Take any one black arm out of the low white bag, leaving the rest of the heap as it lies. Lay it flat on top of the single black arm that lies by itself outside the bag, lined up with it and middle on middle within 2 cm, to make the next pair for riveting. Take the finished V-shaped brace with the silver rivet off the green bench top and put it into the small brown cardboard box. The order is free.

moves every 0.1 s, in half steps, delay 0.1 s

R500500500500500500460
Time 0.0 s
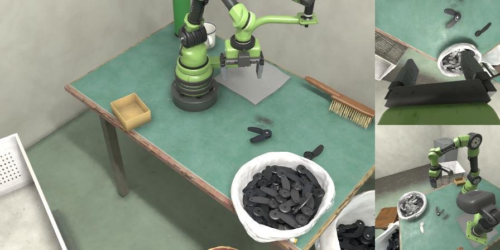C546 R533719516500600500600500503094

R501504496500494500460
R501508492500486500463
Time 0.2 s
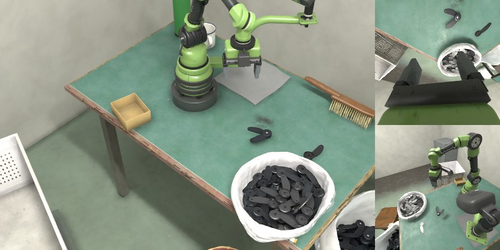C546 R533719516500600500600500503069

R505514485498476500500
R506520479498466500500
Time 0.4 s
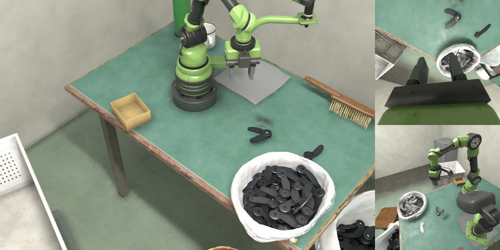C546 R533719515500600500600500508043

R507526473498458500500
R508528469498452500500
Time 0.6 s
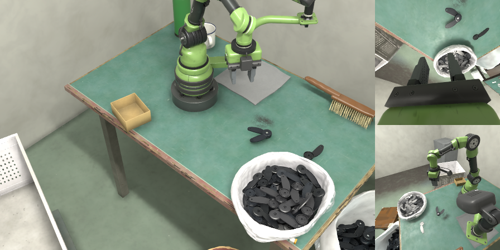C546 R533721513500600499598500518043

R508528469498452500500
R508528469498452500500
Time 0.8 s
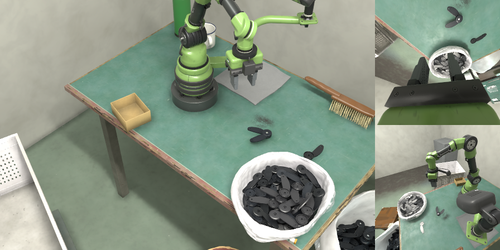C546 R534724510500600499595500532043

R508528469498452500500
R508528469498452500500
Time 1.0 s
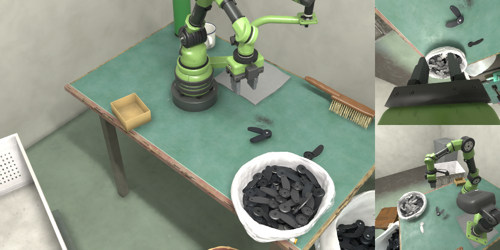C546 R535726508501600499590500544043

R508528469496452499500
R507528471496452499500
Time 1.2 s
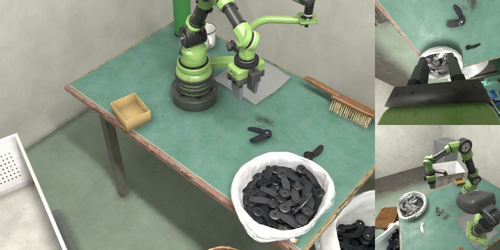C546 R535728505501600498582500557043

R508528469496452501500
R508528469496452501500
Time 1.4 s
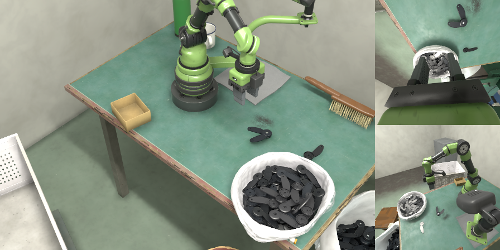C546 R536731503501600498574501568043

R508528469496452501500
R507528471496452501500
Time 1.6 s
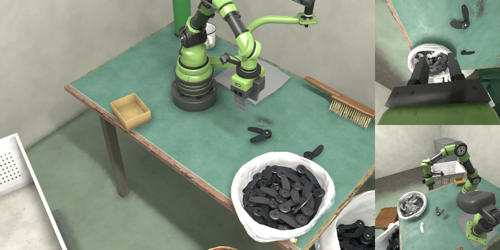C546 R537733500501600497563502577043

R508528469496452501500
R508528469496452501500
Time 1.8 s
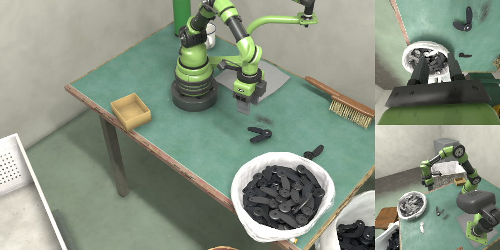C546 R537736498501600496552503586043

R510528469496452501500
R510528469496452501500
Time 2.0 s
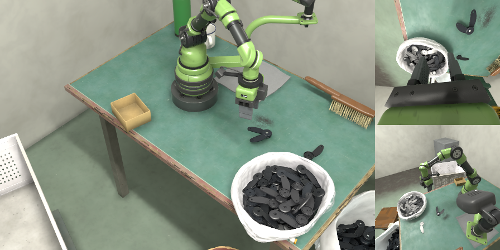C546 R538737495502600495542504591043

R510528469496452501500
R508528469494452501500
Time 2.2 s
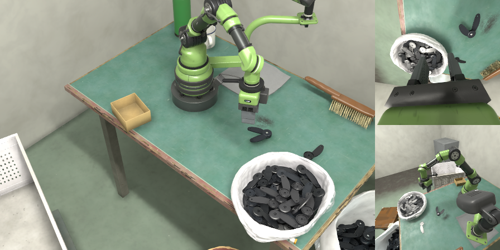C546 R539740493502600494529505596043

R508528469494452501500
R508526469493452503500
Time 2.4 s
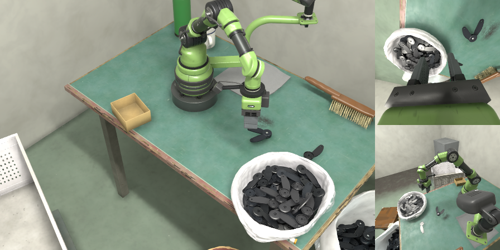C546 R540743490503600493512507599043

R508528469493452503500
R508528469493452503500
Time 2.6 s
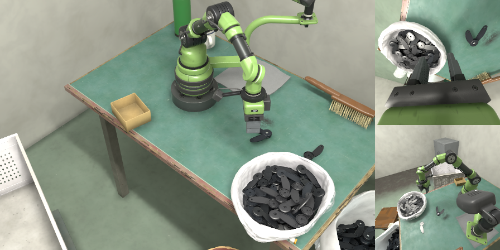C546 R540744488503600492501508600043

R508528469491452502500
R508528469491454502500
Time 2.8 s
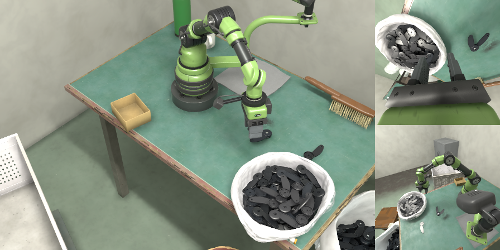C546 R541747484504599490484510598043

R508528469491454504500
R508528469491454504500
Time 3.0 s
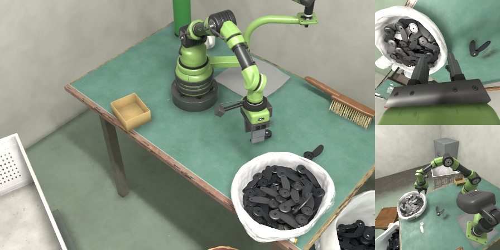C546 R542750482504599488470512595043

R508526469491452504500
R508526469491452504500
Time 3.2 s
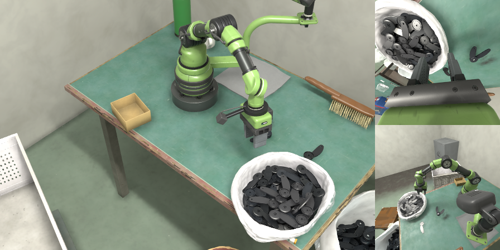C546 R542752479505599487458514589043

R508528469491452504500
R508528469491454506500
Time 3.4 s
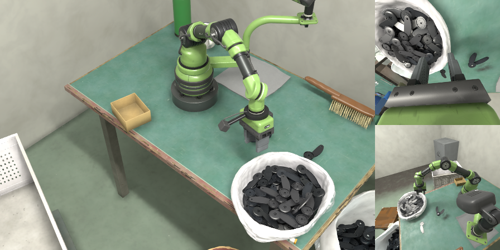C546 R543754477505599485445515582043

R508528467489454506500
R508526467489454506500
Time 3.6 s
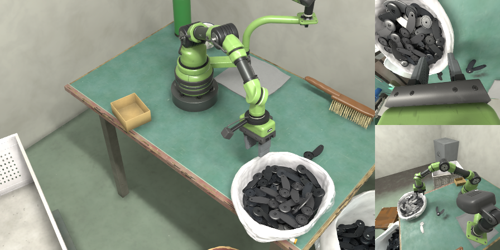C546 R543756475506598484437516576043

R508528469489454506500
R508528469488454508500
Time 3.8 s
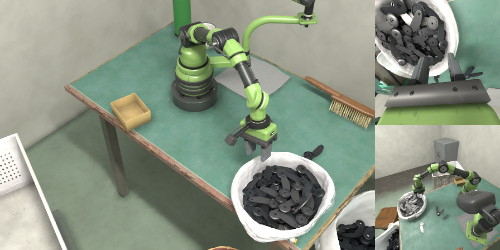C546 R544759471507598481425517563043

R508530469488454508500
R508530469488454508500
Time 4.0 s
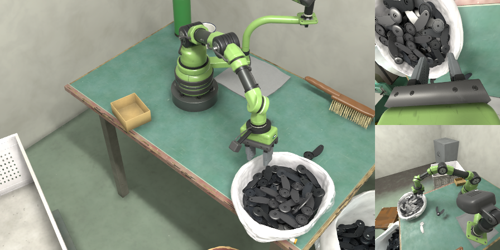C546 R545761469507598479418518555043

R508532469488454508500
R507532471488458508500
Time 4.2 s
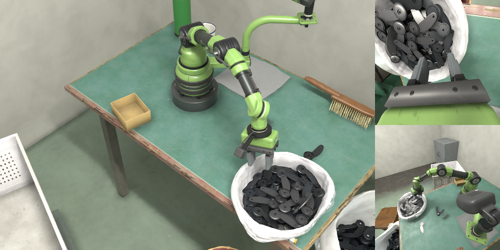C546 R546764466508597477410517540043

R507532475490464508500
R505530483493474507500
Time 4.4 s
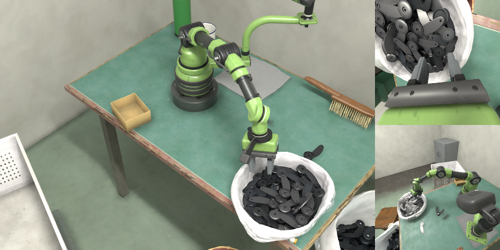C546 R546767464509596474405516528043

R504522489495484503500
hold
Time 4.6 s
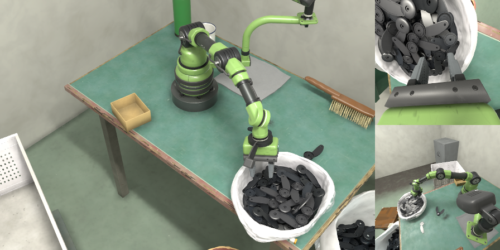C546 R547770462509596473403514520043

R500504498
hold
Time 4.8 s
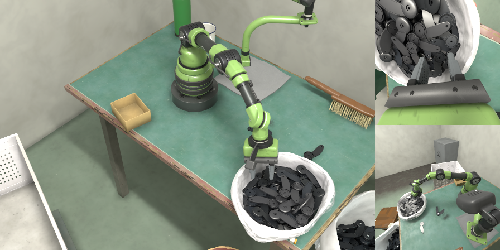C546 R547770462509596473403514518043

hold
R500504500
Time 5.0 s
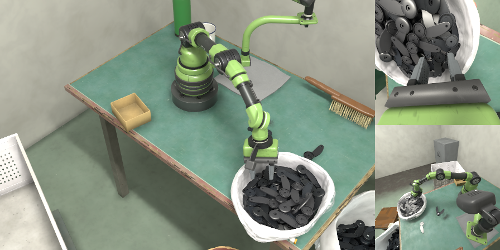C546 R547770462509596473403514518043

R500520500
R502538498
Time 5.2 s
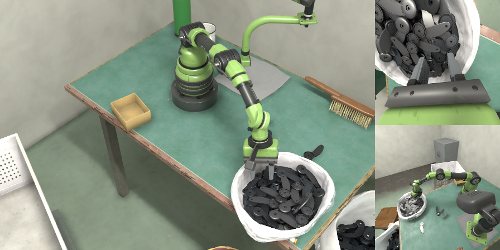C546 R547771462509596473403514518043

R504550499
R506554499
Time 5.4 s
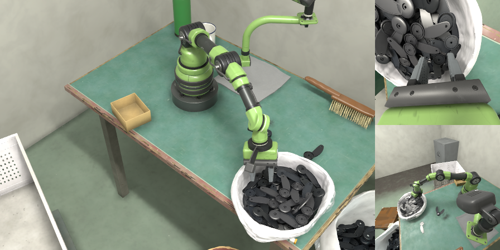C546 R547774462509596473403514518043

R506550499
R504540499
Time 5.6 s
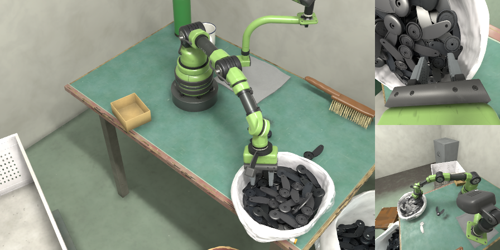C546 R547779462509596473403514518043

R502526500
R502512500
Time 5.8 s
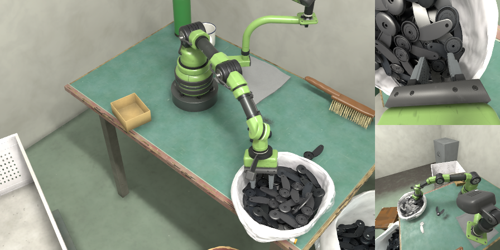C546 R548782462509596473403514518043

hold
hold
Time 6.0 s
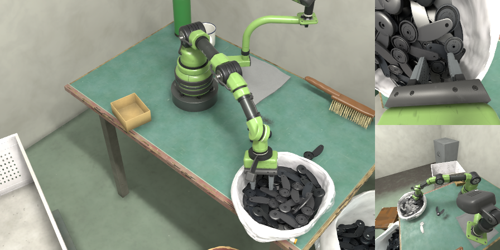C546 R548783462509596473403514518043

hold
R500500500500500500460
